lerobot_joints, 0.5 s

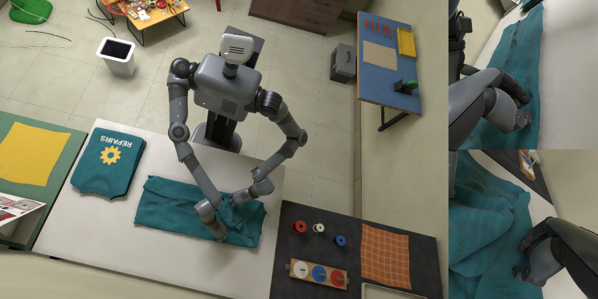R joints 78 -3 -77 39 83 -39 -18, 644 219 20, 12 -2 -99, 33 94 2, 26, tips 17 26 123, 25 68 124, 6 68 125, -15 69 121. L joints -9 49 -6 127 62 -67 -23, 453 255 19, 2 -1 -100, -64 77 -2, 13, tips 18 -35 122, 25 -64 124, 6 -64 124, -14 -62 121. Torso joints 623. Base. Camera 781 128 1324, -40 -2 -92, -35 93 13
{"right_j1.pos": 77.8, "right_j2.pos": -3.2, "right_j3.pos": -76.7, "right_j4.pos": 39.3, "right_j5.pos": 82.9, "right_j6.pos": -38.7, "right_j7.pos": -18.2, "right_grip.pos": 27, "right_thumb_x.pos": 17.0, "right_thumb_y.pos": 25.6, "right_thumb_z.pos": 123.3, "right_index_x.pos": 25.4, "right_index_y.pos": 67.7, "right_index_z.pos": 124.3, "right_middle_x.pos": 5.6, "right_middle_y.pos": 67.7, "right_middle_z.pos": 124.9, "right_ring_x.pos": -14.5, "right_ring_y.pos": 68.5, "right_ring_z.pos": 121.1, "left_j1.pos": -8.9, "left_j2.pos": 48.7, "left_j3.pos": -5.7, "left_j4.pos": 127.1, "left_j5.pos": 61.8, "left_j6.pos": -67.0, "left_j7.pos": -23.1, "left_grip.pos": 13, "left_thumb_x.pos": 17.5, "left_thumb_y.pos": -34.9, "left_thumb_z.pos": 122.1, "left_index_x.pos": 25.1, "left_index_y.pos": -64.3, "left_index_z.pos": 123.8, "left_middle_x.pos": 5.6, "left_middle_y.pos": -64.2, "left_middle_z.pos": 123.6, "left_ring_x.pos": -13.9, "left_ring_y.pos": -62.0, "left_ring_z.pos": 120.6, "t1.pos": 622.8, "forward.pos": 0.0, "left.pos": 0.0, "turn_left.pos": 0.0}

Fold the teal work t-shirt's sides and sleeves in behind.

{"right_j1.pos": 78.0, "right_j2.pos": -4.3, "right_j3.pos": -77.9, "right_j4.pos": 37.8, "right_j5.pos": 80.7, "right_j6.pos": -37.5, "right_j7.pos": -14.0, "right_grip.pos": 29, "right_thumb_x.pos": 17.3, "right_thumb_y.pos": 25.5, "right_thumb_z.pos": 123.9, "right_index_x.pos": 25.4, "right_index_y.pos": 68.1, "right_index_z.pos": 124.2, "right_middle_x.pos": 5.6, "right_middle_y.pos": 68.7, "right_middle_z.pos": 123.9, "right_ring_x.pos": -14.7, "right_ring_y.pos": 68.4, "right_ring_z.pos": 121.2, "left_j1.pos": -9.3, "left_j2.pos": 48.7, "left_j3.pos": -5.7, "left_j4.pos": 127.0, "left_j5.pos": 61.9, "left_j6.pos": -66.9, "left_j7.pos": -23.4, "left_grip.pos": 17, "left_thumb_x.pos": 17.5, "left_thumb_y.pos": -31.4, "left_thumb_z.pos": 123.4, "left_index_x.pos": 25.1, "left_index_y.pos": -65.3, "left_index_z.pos": 124.8, "left_middle_x.pos": 5.6, "left_middle_y.pos": -63.5, "left_middle_z.pos": 124.2, "left_ring_x.pos": -13.8, "left_ring_y.pos": -59.1, "left_ring_z.pos": 120.6, "t1.pos": 622.6, "forward.pos": 0.0, "left.pos": 0.0, "turn_left.pos": 0.0}
